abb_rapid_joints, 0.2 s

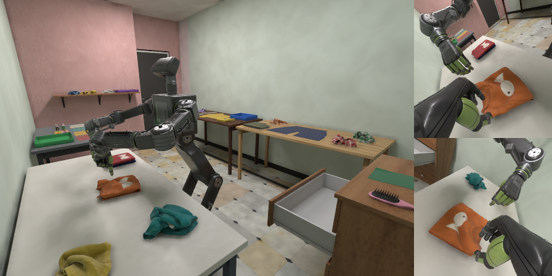R joints 64 44 -71 100 96 -64 -35, 436 -100 940, -7 1 -100, 10 100 0, 31, tips 15 24 124, 21 70 125, 4 70 125, -12 70 122, -28 72 109. L joints 75 41 -84 93 109 -64 -50, 443 94 942, -8 1 -100, 9 100 0, 18, tips 15 -24 124, 15 -70 125, 6 -44 74, -10 -40 66, -21 -39 59. Torso joints 463. Base. Camera 610 1140 1370, -57 -77 -27, -80 60 -2
T_ROB_R: MoveAbsJ [64.5,44.3,-71.2,100.4,96.4,-64.5,-35.4], vmax, fine, tool0;
T_ROB_R: g_MoveTo 30.7;
T_ROB_R: Set_thumb [15.2,24.1,124.3];
T_ROB_R: Set_index [21.2,69.6,125.2];
T_ROB_R: Set_middle [3.7,69.9,125.0];
T_ROB_R: Set_ring [-12.3,69.8,121.5];
T_ROB_R: Set_little [-27.9,72.0,109.1];
T_ROB_L: MoveAbsJ [75.2,41.0,-84.3,92.9,109.5,-63.9,-50.3], vmax, fine, tool0;
T_ROB_L: g_MoveTo 17.9;
T_ROB_L: Set_thumb [15.2,-23.9,123.9];
T_ROB_L: Set_index [15.1,-69.9,125.3];
T_ROB_L: Set_middle [6.2,-43.6,74.5];
T_ROB_L: Set_ring [-9.7,-39.9,65.7];
T_ROB_L: Set_little [-21.2,-39.3,59.5];
Set_torso [463.0];
Set_base [0.0,0.0,0.0];

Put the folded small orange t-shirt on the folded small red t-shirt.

T_ROB_R: MoveAbsJ [63.5,43.6,-71.6,99.5,95.5,-63.6,-35.9], vmax, fine, tool0;
T_ROB_R: g_MoveTo 25.7;
T_ROB_R: Set_thumb [15.2,29.6,123.8];
T_ROB_R: Set_index [21.2,67.1,125.2];
T_ROB_R: Set_middle [3.8,69.8,124.8];
T_ROB_R: Set_ring [-12.3,69.3,121.6];
T_ROB_R: Set_little [-27.4,71.8,108.7];
T_ROB_L: MoveAbsJ [74.1,39.7,-84.4,91.1,109.3,-63.6,-51.5], vmax, fine, tool0;
T_ROB_L: g_MoveTo 12.2;
T_ROB_L: Set_thumb [15.3,-29.4,123.4];
T_ROB_L: Set_index [15.6,-63.4,124.3];
T_ROB_L: Set_middle [6.1,-43.7,73.6];
T_ROB_L: Set_ring [-9.7,-40.4,64.8];
T_ROB_L: Set_little [-20.7,-39.5,59.5];
